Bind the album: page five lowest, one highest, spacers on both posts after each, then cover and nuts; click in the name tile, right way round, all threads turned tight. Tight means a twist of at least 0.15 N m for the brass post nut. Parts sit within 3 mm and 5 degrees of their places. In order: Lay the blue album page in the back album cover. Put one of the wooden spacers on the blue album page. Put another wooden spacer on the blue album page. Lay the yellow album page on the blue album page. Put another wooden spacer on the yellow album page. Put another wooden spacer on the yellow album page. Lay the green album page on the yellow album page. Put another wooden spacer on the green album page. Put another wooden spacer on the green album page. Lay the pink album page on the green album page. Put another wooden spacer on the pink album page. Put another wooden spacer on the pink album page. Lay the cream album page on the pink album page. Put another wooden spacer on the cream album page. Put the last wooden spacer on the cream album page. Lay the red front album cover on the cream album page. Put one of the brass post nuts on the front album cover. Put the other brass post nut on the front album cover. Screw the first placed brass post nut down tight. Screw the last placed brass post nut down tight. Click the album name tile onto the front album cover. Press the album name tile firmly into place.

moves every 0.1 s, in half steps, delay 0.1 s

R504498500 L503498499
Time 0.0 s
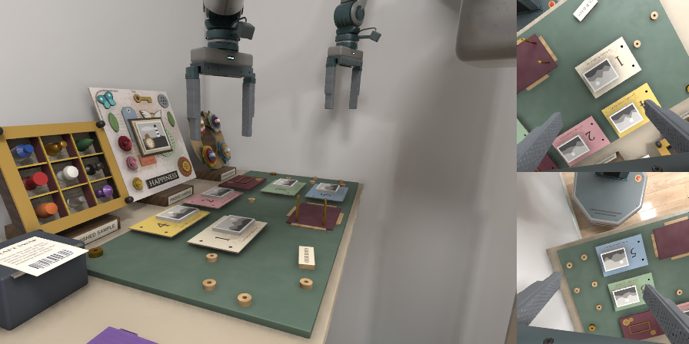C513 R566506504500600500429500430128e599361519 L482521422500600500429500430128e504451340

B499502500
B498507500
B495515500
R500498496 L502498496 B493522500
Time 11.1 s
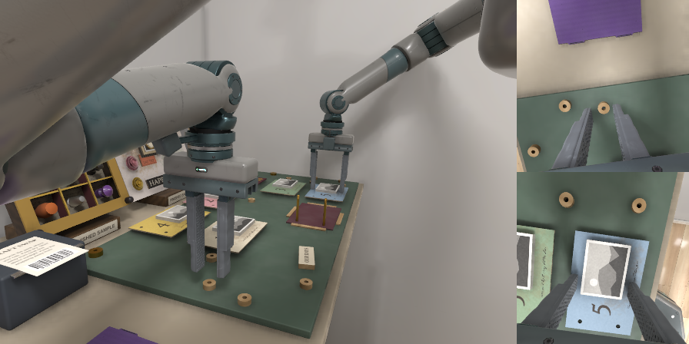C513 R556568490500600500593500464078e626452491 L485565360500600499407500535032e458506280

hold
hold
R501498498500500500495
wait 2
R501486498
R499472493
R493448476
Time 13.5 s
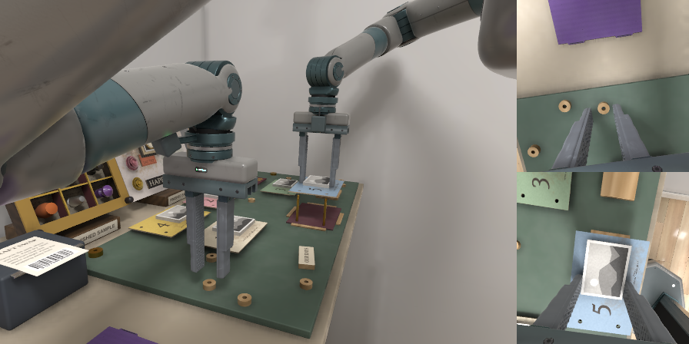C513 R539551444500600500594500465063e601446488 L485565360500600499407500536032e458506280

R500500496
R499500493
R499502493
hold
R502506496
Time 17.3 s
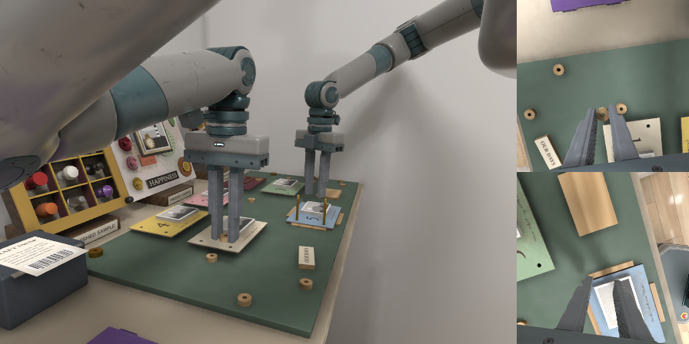C513 R542564463500600500561500421033e612454490 L490557377500600500407500536019e453503302

R524494629500614500500 L572472629e518472662
R524494629500614500500 L581476625e530474656
R524496629501614498500 L586482623e539472652
R524498629503614499500 L591486619e552478645
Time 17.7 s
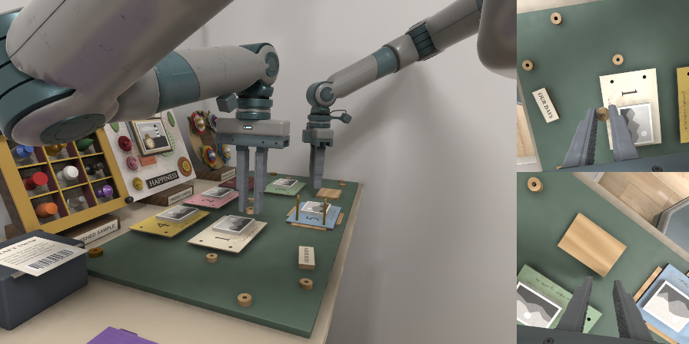C513 R545563484500600499503499400033e620455490 L501553398500600499406500535019e454497329

R523498628503612499500 L595490614e564488634
R523500628502612501500 L596492608
R523500628502612501500 L595496598
R523502626500614500500e481516497 L577500580503500499500
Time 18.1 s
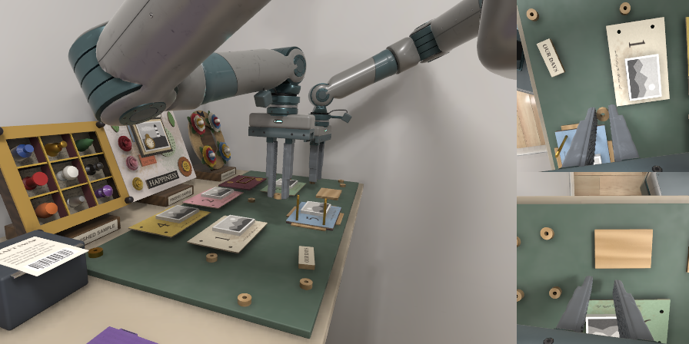C513 R549563505500600499444500417033e623456490 L515552417500600499407500536019e463494351

R522502625500614500500e468518496 L556502557
R520502624501612498500e456522493 L530502532
R519504617503606499500e446528494
R516506597503588499500
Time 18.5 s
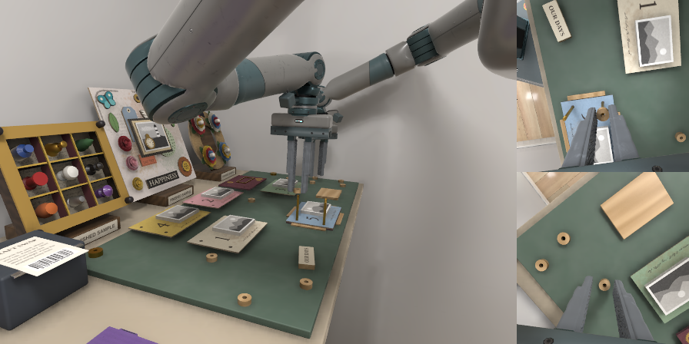C513 R553564525500600499406499466033e620458490 L526552428500600500407500535019e472495363

R512504570503566499500
R510502541503540499500
hold
hold
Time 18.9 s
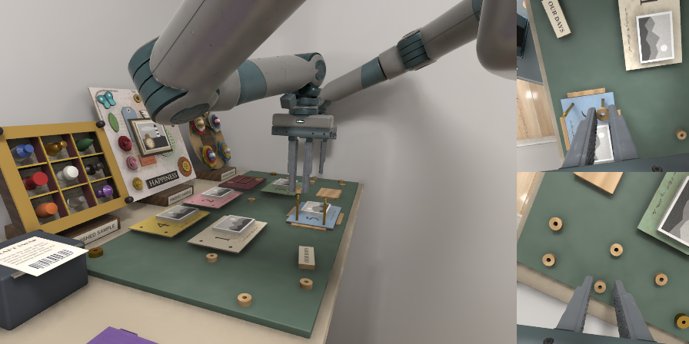C513 R555565539500600499400500507033e614462489 L526552429500600500407500536019e473495363

R500496500502502501500
hold
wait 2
R502498496
hold
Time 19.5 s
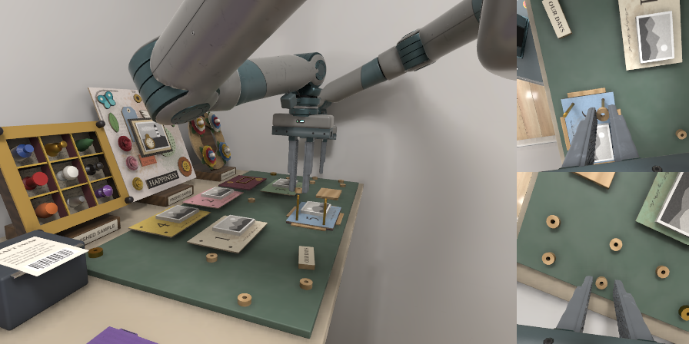C513 R555565540500600500400500510033e614462489 L526552429500600500407500536019e473495363

R501498494
hold
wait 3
L500500496
L498502495
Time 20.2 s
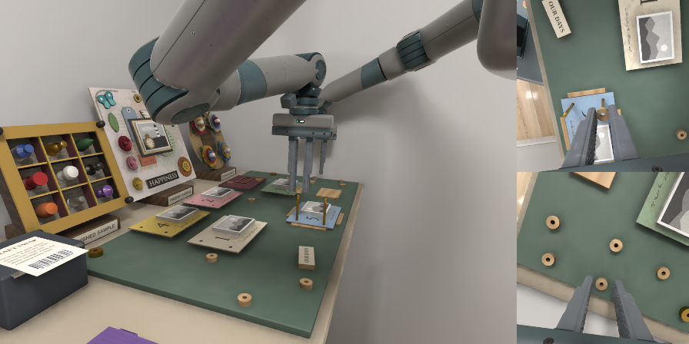C513 R555566540500600500400500510033e614462489 L526552429500600500407500536019e473495363

L498506495
L499510497
L499522497
L499536497
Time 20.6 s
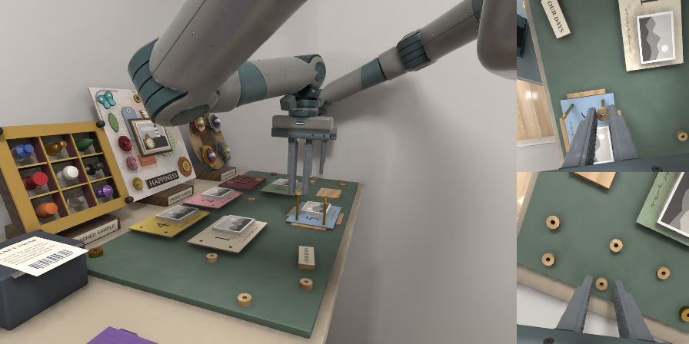C513 R555566540500600500400500510033e614462489 L526553429500600500407500536019e473495363

R503504495 L502556496
R503514495 L501570498
R504522493 L499570497
R501526494 L499558497
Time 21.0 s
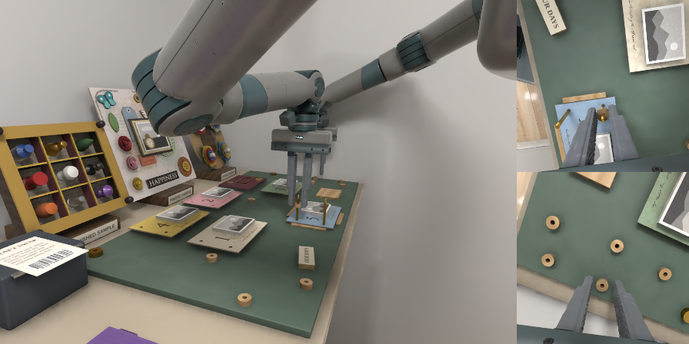C513 R555567539500600500400500510033e614462489 L526562429500600500406500535019e474499361

R500520496 L500540496
R498514495
L499508497
hold
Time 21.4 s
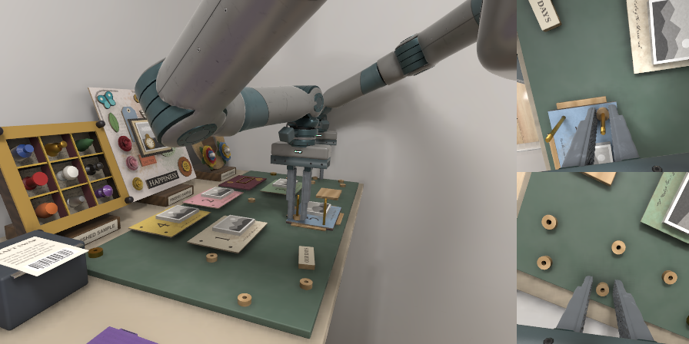C513 R556571539500600500400500510033e613465488 L526569429500600500407500536019e476502360

hold
R501498498500500500482 L501498498500500500510
hold
hold
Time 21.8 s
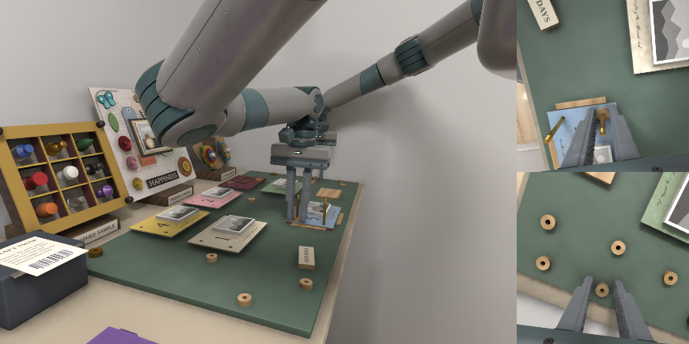C513 R555571539500600500400500510020e613465488 L526569429500600500407500536029e476502360

R500496496
hold
R500496496500500500494
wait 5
R500494496
hold
hold
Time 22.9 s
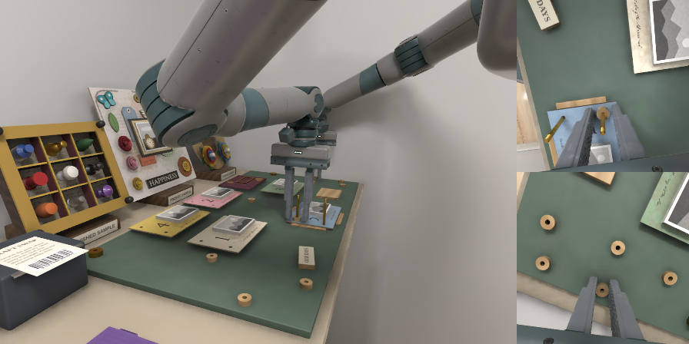C513 R555571539500600499400500510019e613466488 L526569429500600500407500536029e476502360

hold
hold
R500482496 L499486497
R499468488502496501500 L499470497
R497448462502476501500 L499438497
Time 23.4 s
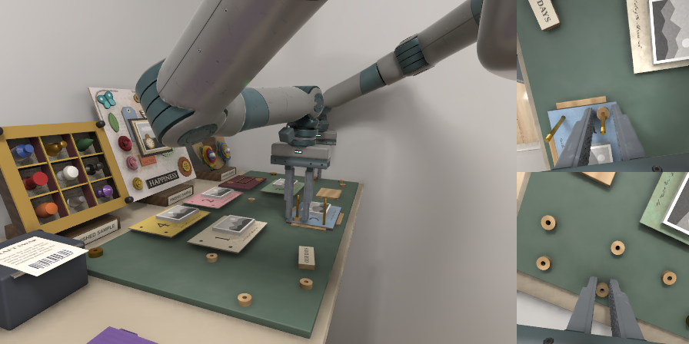C513 R555571539500600499400500510019e613465488 L526569429500600500407500536029e476502360

R494436431500450500500e543448514 L497412496
R491436398500424500500 L480404494
R487444375498408499500 L455414492500500500540
R484456360498400499500 L419446491500500500540
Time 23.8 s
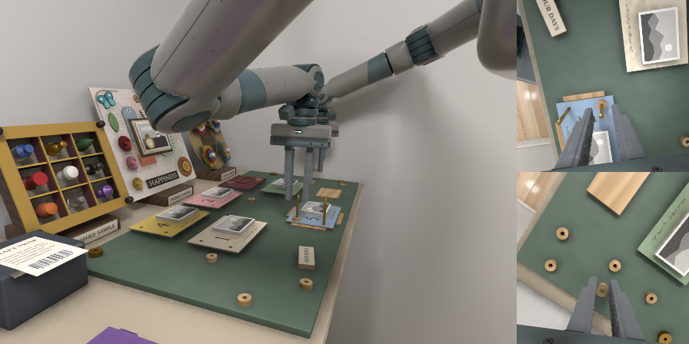C513 R554561529499600500402499482019e620458490 L524556429500600500407500536029e473498361

R482464355498396499500e528470503 L391480487500500500538
R484470351498396499500e517476502 L372504486
R483474350498396499500e504478502 L364516487
R485478349498394499500 L363518486
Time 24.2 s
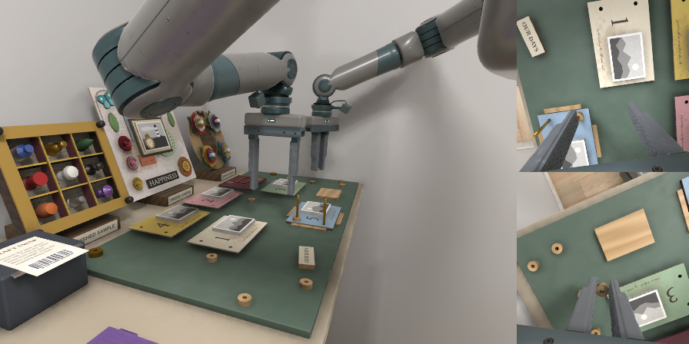C513 R551556507500600500426500433019e627452491 L508552427500600500407500536078e465493356

R485482349500394500500 L363520486500500500500
R485484349500394500500 L361522485
R485486349500396500500e463490501 L361524485
R484488351498396499500 L361524485
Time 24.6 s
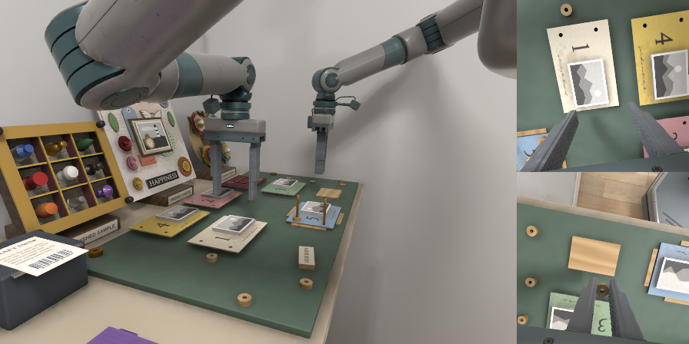C513 R549553486500600500468500405019e626450491 L489555426500600500407500536078e457490347

R483488350498396499500 L363526486e471480464
R483490350498396499500 L369526487
R484492348500396500500 L378526487
R485494349500396500500 L404520489
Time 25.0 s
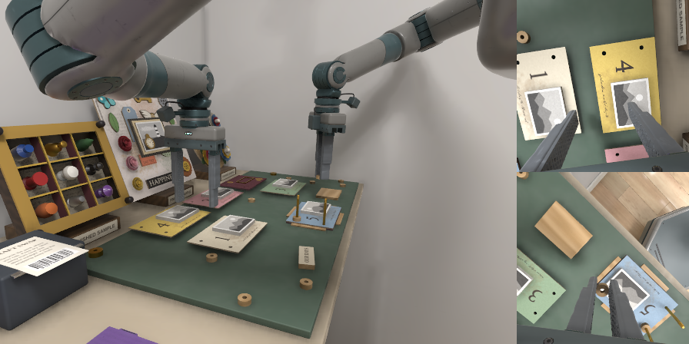C513 R546552463500600500525500403019e618448491 L467560424501600500407501536078e452487340

R484496351500396500500e396502483 L430514492
R486498356500398500500e391504478 L460508494
R486500365500406500500e389500475
R490502391498424499500e408508473
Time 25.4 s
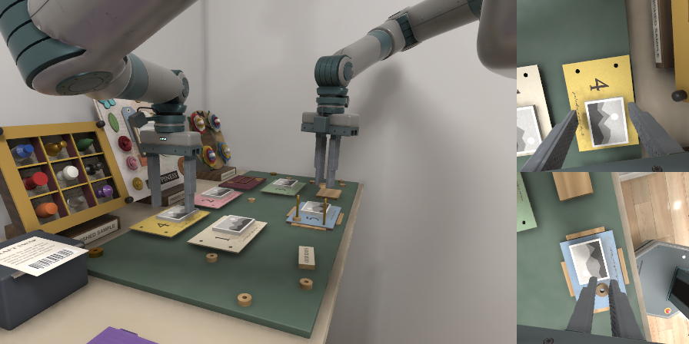C513 R543551437500600501578501437019e603449489 L453563423500600500407500536078e451486338

R493504419498444499500e432506479
R498502453498468499500
R500502475500484500500
hold
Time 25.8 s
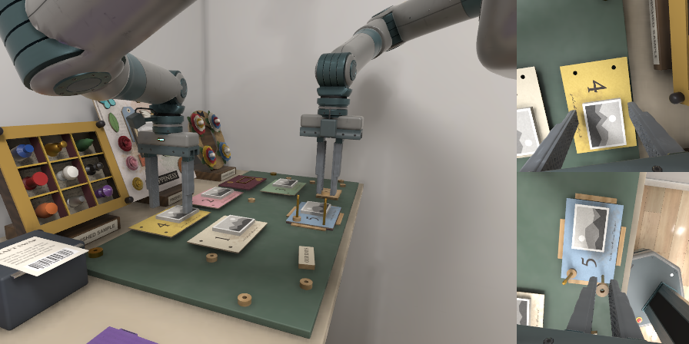C513 R541552425500600500593500463019e590450485 L453563423500600500407500535078e451486338

R502498496
hold
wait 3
R502500501
hold
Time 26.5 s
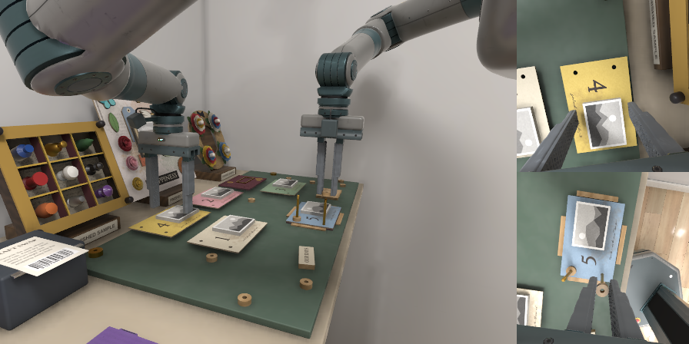C513 R542552424500600500593500465019e589450485 L453563423500600500407500535078e451486338

hold
hold
R502502501
R504502502
R504506502
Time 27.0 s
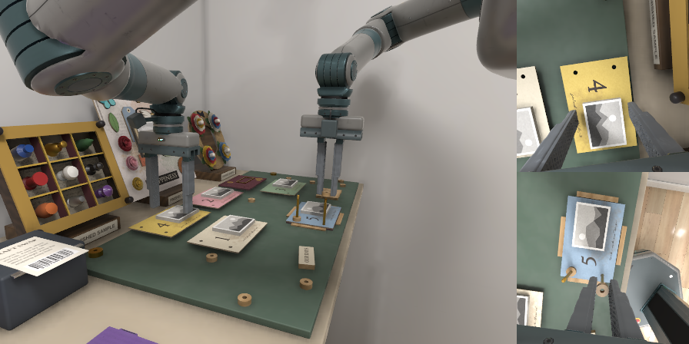C513 R542552425500600500593500464019e590450485 L453563423500600500407500535078e451486338

R503512499
R503524499
R501536498
R503556499 L503506499
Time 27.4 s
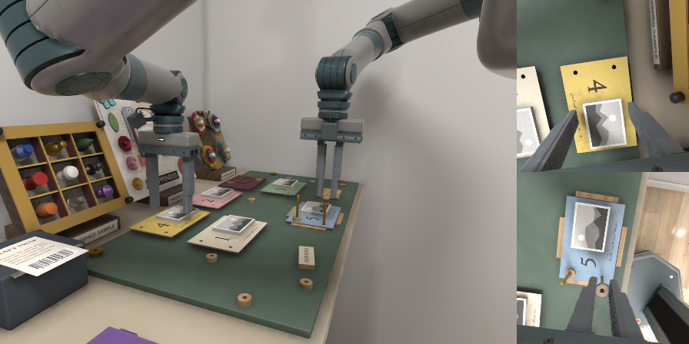C513 R542553425500600500593500464019e590451485 L453563423500600500407500535078e451486338

R503570499 L502514501
R501570498 L502522501
R501560498 L502526501
R501540498 L503522499
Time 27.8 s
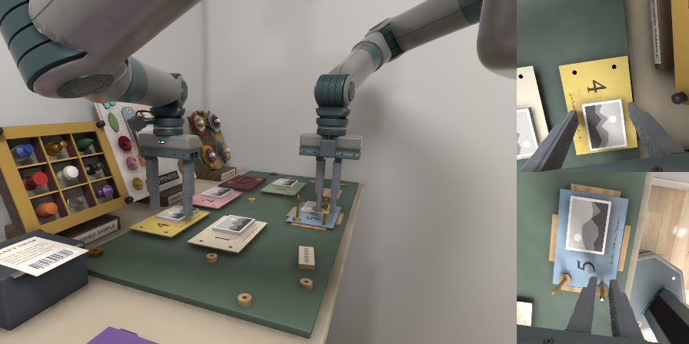C513 R542562425500600500593500464019e590458484 L453565423500600500407500535078e451487338

L501516498
R501508498
hold
hold
